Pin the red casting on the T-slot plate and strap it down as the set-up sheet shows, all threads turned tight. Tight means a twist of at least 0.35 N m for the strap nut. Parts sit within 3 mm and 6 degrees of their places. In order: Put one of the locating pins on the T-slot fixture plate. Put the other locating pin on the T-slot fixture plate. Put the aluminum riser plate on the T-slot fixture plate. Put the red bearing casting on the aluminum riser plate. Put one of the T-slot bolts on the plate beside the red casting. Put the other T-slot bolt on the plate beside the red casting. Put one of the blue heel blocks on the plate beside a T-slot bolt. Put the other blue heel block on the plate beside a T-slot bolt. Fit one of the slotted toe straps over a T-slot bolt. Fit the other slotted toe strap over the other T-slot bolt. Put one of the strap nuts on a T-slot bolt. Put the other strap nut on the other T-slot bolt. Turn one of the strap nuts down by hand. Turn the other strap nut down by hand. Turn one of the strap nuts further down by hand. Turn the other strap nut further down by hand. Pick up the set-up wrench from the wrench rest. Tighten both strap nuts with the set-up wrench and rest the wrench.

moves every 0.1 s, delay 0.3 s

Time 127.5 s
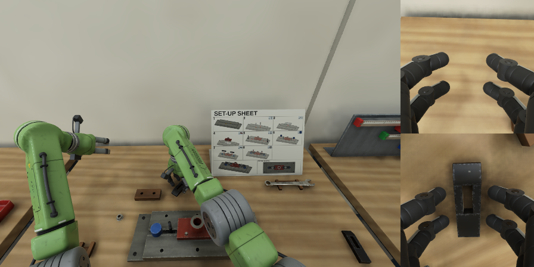C535 R481656374500600500418500557044t518470647i518530647m482530647r482470647e516599305 L405609380499571571600500501040t518528646i518472646m482472646r482528646e432608278

Rt500515494i500477492m500478492r500522492
Rt500523491i500467486m500468487r500532486
Rt500521492m500470487r500530487
hold
hold
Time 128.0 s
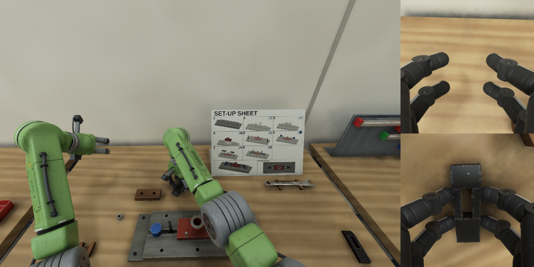C536 R481657374500600500418500557024t518480645i518520645m482520645r482480645e516599305 L405609380499571571600500501040t518528646i518472646m482472646r482528646e432608278

hold
R501487499
R501475498500498500500
R500466495500490501500
R499463490500480500500
R498463487500473500500
R498466485500470500500
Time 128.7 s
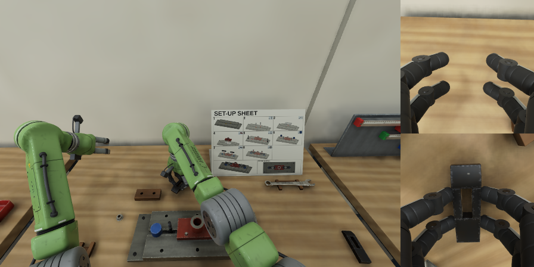C536 R481649373500600500414500552024t518480645i518520645m482520645r482480645e516596305 L405609380499571571600500501040t518528646i518472646m482472646r482528646e432608277

R498471485500469500500
R498476486500468500500
R498483486499468500500e499490494
R498488485499468500500
R497492485500468500500
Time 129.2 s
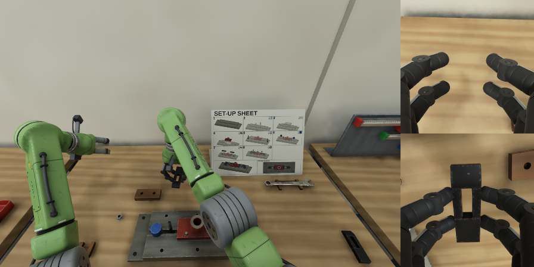C536 R479633367500600501400500500024t518480645i518520645m482520645r482480645e515591301 L405609380499571571600500501040t518528646i518472646m482472646r482528646e432608278

R497496485500469500500
R498496486500469500500
R498497486500469500500
R498496485500469500500
R498495485500468500500
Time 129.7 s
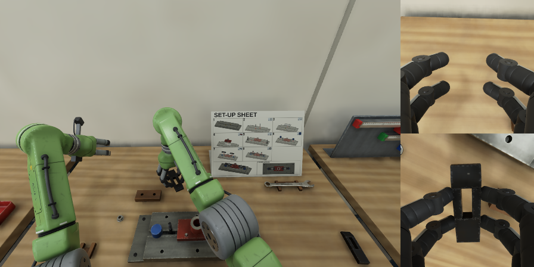C536 R477631359499600500421500439024t518480645i518520645m482520645r482480645e515593297 L405611380499571571600500501040t518528646i518472646m482472646r482528646e433609277

R498494486500469500500
R498493486500469499500
R498492486500469499500
R498492486499470500500
R499492489499476500500
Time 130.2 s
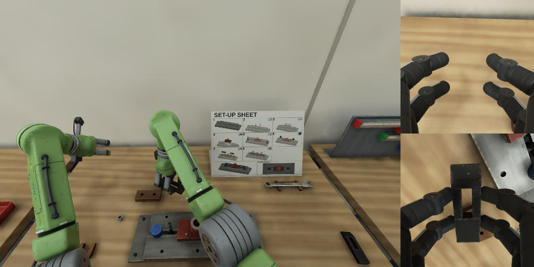C536 R475629352500600501469501405024t518480645i518520645m482520645r482480645e515595292 L405611380499571571600500501040t518528646i518472646m482472646r482528646e433609277

R500494491500483500500
R500496495500491500500
hold
hold
hold
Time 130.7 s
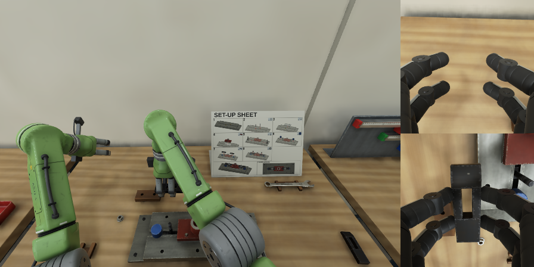C536 R474626348500600500502500400024t518480645i518520645m482520645r482480645e515592289 L405611380499571571600500501040t518528646i518472646m482472646r482528646e433609278

B495500500
B483500500
B467500500
B456500500
B453500500
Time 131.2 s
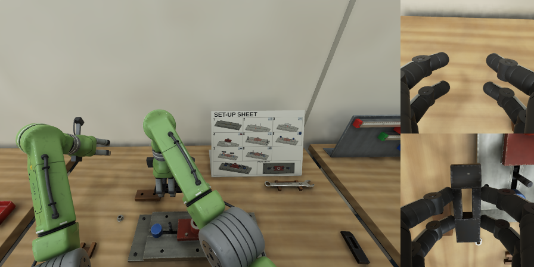C536 R474627347500600499501499400024t518480645i518520645m482520645r482480645e515591286 L405611379499571570600500501040t518528646i518472646m482472646r482528646e433609275

R502496494 B460500500
B475500500
hold
hold
hold
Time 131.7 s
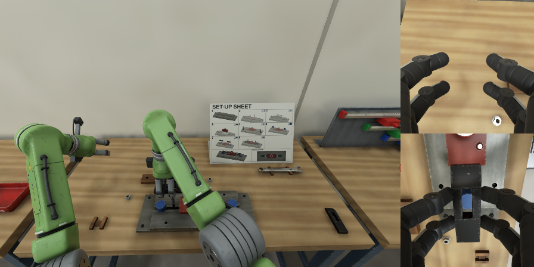C535 R474625350500600501502501400024t518480645i518520645m482520645r482480645e515592294 L405609382499570572600500501040t518528646i518472646m482472646r482528646e432609282

hold
hold
hold
hold
hold
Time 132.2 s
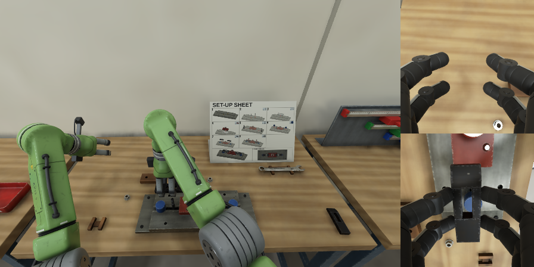C536 R474627347500600499501499400024t518480645i518520645m482520645r482480645e516591287 L405611379499571571600500501040t518528646i518472646m482472646r482528646e433609276

hold
hold
R501508497
R501517495
R501519495e501514499
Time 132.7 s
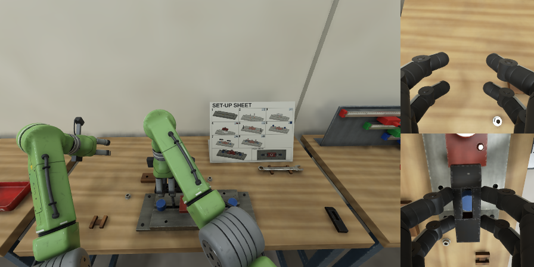C536 R474626348500600500501500400024t518480645i518520645m482520645r482480645e515591288 L405611380499571571600500501040t518528646i518472646m482472646r482528646e433609277

R501515498e502508499
R501509499e501504500
hold
hold
hold
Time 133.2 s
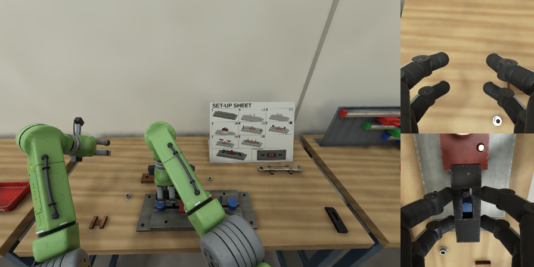C535 R474635348500600500501500400024t518480645i518520645m482520645r482480645e516597288 L405611380499571571600500501040t518528646i518472646m482472646r482528646e433609278

hold
hold
R501500499
R501502499e500500501
R501504499e501500501
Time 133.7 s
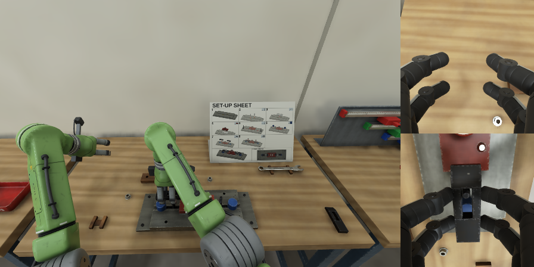C536 R474635347500600500501500400024t518480645i518520645m482520645r482480645e516597287 L405611380499571571600500501040t518528646i518472646m482472646r482528646e433609277

R501504499e501500500
R501504499e501500500 Le500501501
R501503499e501500500
R502504499
R501504499
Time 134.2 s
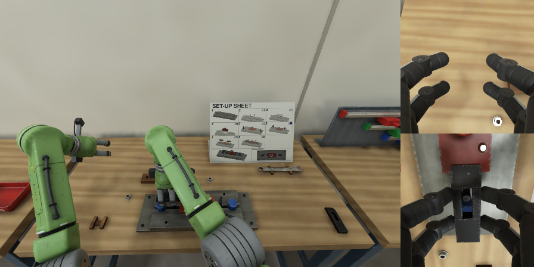C536 R474638347500600500501500400024t518480645i518520645m482520645r482480645e516598287 L405611380499571571600500501040t518528646i518472646m482472646r482528646e433610277

R501504499
R501504498
R501504498
R501504499
R501503499
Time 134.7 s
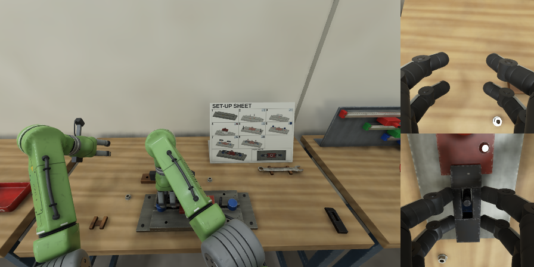C536 R474642347500600500501500400024t518480645i518520645m482520645r482480645e517600287 L405612380499571571600500501040t518528646i518472646m482472646r482528646e433610277

R502504499
R502504499
R501504499
R501502498
R501500498
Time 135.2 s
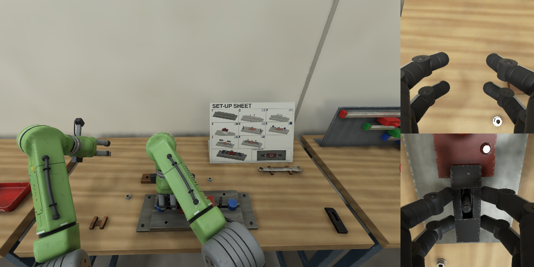C536 R474645348500600500501500400024t518480645i518520645m482520645r482480645e517602286 L405612380499571571600500501040t518528646i518472646m482472646r482528646e433610277

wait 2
R501499499t500510496i500485495m500485495r500516494
Rt500499500i500499500m500499500r500501500
Ri500501500m500501500r500499500
Rt500499500i500501500m500501500r500499500
Rt500499500i500502500m500501500r500499500
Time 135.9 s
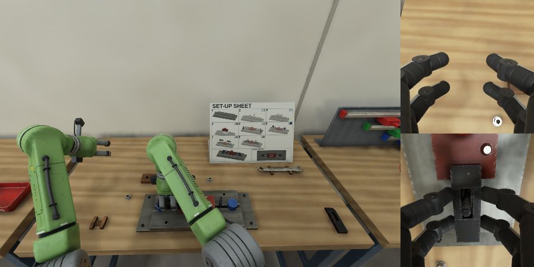C536 R474646347500600500501500400025t518480645i518520645m482520645r482480645e517603286 L405612380499571571600500501040t518528646i518472646m482472646r482528646e433610277

Rt500498500i500502500m500502500r500498500
Rt500497500i500503500m500503500r500497500
hold
Rt500498500i500503500m500502500r500497500
Rt500498500m500502500r500497500
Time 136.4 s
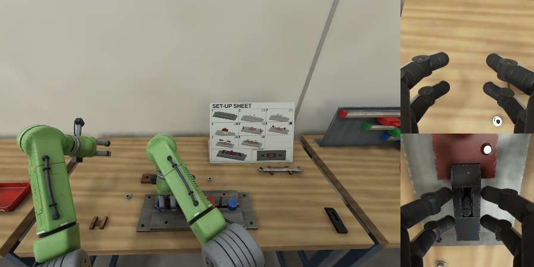C536 R474646348500600500501500400032t518476646i518524646m482524646r482476646e517603286 L405612380499571571600500501040t518528646i518472646m482472646r482528646e433610277

Rt500498501i500502501m500502501
Ri500502501m500502501
hold
Rm500501500
hold
R501491499
R501476499
R507468501502506500500
R519471503504516499500
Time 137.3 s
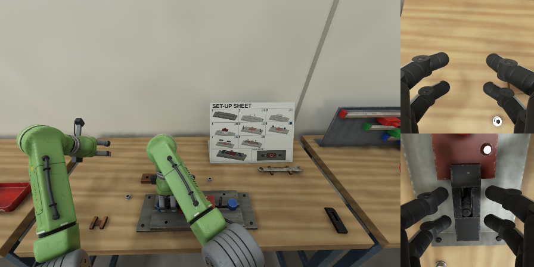C536 R474645347500600500501500400039t518472647i518528647m482528647r482473646e517602286 L405612380499571571600500501040t518528646i518472646m482472646r482528646e433610277

R530478506505525498500 L511500497498504504500t500502500i500498500m500498500r500502500
R536482508506530499500 L529502496495512510500
R539485509508533499500 L545503496493519514500t500502500r500502500
R540487509508534500500 L554504496492524517500
R539487509509533501500 L557505494491527518500
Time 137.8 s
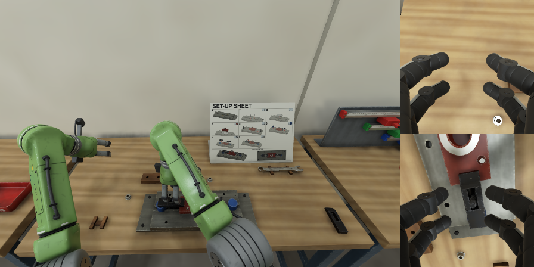C536 R483632350502600506474506404039t518472647i518528647m482528646r482473646e522594284 L408612380500572569600504497041t518528646i518472646m482471646r482528646e435610278

R539487509509532501500e514506495 L558505492491528517500
R539487508509533502500 L558505490492529516500
R540487508510533504500 L558506488492529515500
R542486507510532505500 L559505485493529514500
R544487505510532505500 L559506481494530513500
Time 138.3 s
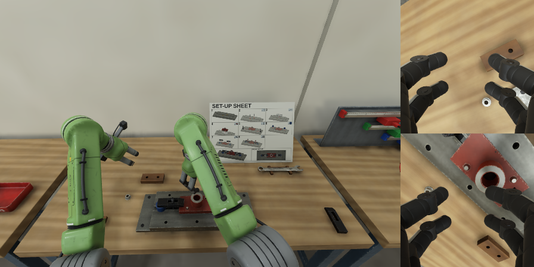C535 R504624356508598519423518439039t518472647i518528647m482528646r482472646e530594280 L437614376505582556581530450044t518530646i518470646m482470646r482530646e445608279

R545486503510532506500 L558505478495531512500
R547487502510532507500 L557506476495530511500e520501497
R549487501510532508500 L556506474496530511500
R552487500510531508500 L556506473497530510500
R555486498511531509500 L556505471497529509500
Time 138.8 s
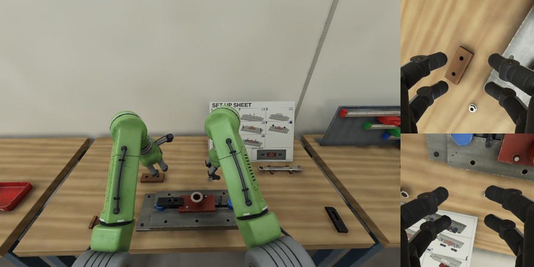C535 R527616360513594530401514498039t518472647i518528647m482528646r482472646e539599278 L468618367510590543532538413044t518530646i518470646m482470646r482530646e456607277

R557486496511531510500 L555506470497529508500
R559486494510531510500 L555506471497530507500
R559486494510530511500 L555506471498530507500e520500498
R559486494511530511500 L554506472499530506500e521501499
R559486494511530512500 L554506472499531506500e522500499
